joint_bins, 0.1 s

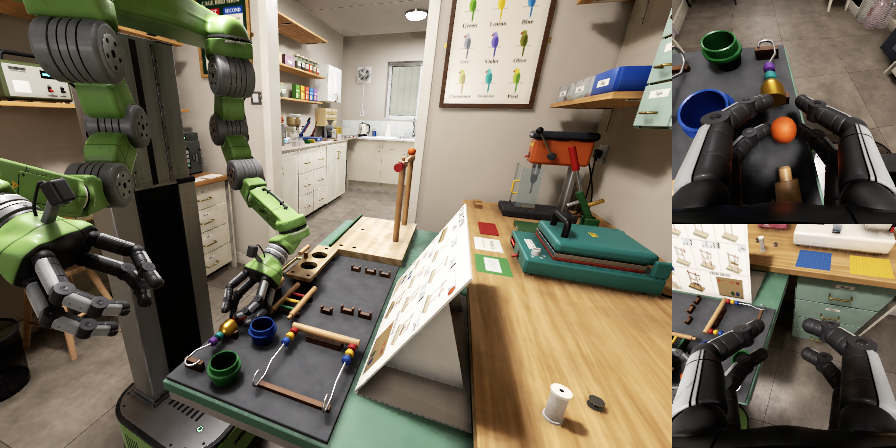R joints 54 -33 68 75 87 -109 61, 471 -399 245, 77 28 -58, 34 -94 0, 39, tips 18 -28 147, 18 27 146, -18 28 146, -18 -27 146. L joints -24 -21 48 50 80 -79 23, 377 -146 38, -6 -82 -57, -100 7 0, 22, tips 19 19 147, 18 -19 147, -18 -21 147, -18 21 147. Torso joints 730. Base. Camera 833 -573 462, -42 85 -33, 89 45 3

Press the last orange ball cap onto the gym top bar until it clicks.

128 128 128 128 128 128 128 79 128 128 128 128 128 128 128 128 128 128 128 128 129 126 131 130 128 125 131 45 128 128 128 128 128 128 128 128 128 128 128 128 128 128 128 128
